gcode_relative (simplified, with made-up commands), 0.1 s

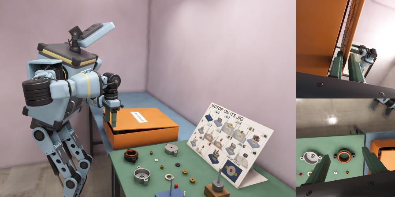R 402 -355 238, -1 -2 -100, -60 80 -1, 70. L 308 139 127, 46 -89 0, 7 4 100, 13. Base. Camera 660 -1285 642, -8 96 -28, 99 10 5

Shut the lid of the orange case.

T1 G91 G1 X-5.2 Y18.0 Z-2.1 A0.0 B0.3 C-0.7 S74.1
T2 G91 G1 X0.0 Y0.0 Z0.0 A0.0 B0.0 C0.0 S12.9
